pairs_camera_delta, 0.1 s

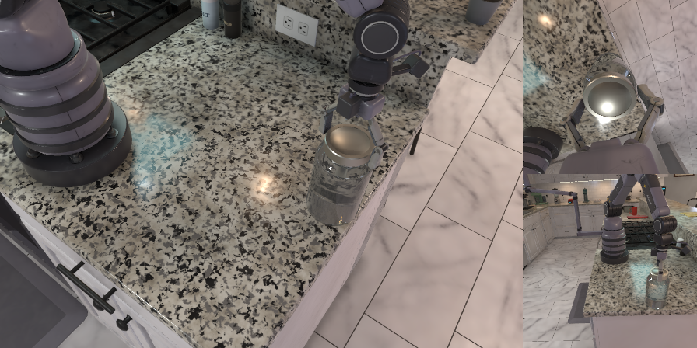R 130 -43 627, -3 64 77, 68 58 -45, 82. Camera 612, 3 -63 -77

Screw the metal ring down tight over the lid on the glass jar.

position x=+0 y=-8 z=-9 rotation rx=+0.1 ry=-1.9 rz=-2.3
